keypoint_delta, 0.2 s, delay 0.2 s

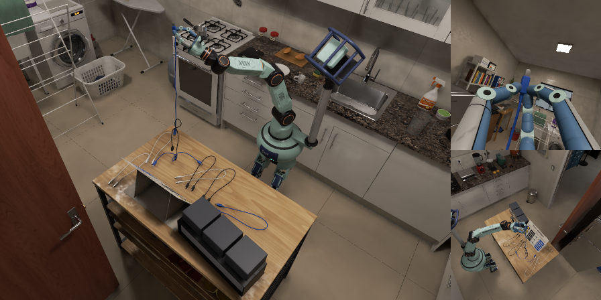R -182 694 1400, -83 -52 18, 14 13 98, 6, tips 0 -17 146, 6 6 146, -4 7 143. Base. Camera 1574, 4 72 69, 100 -6 0

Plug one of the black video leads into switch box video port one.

R500500500499499491501501509t501524486i477484481m521482481 B500500500
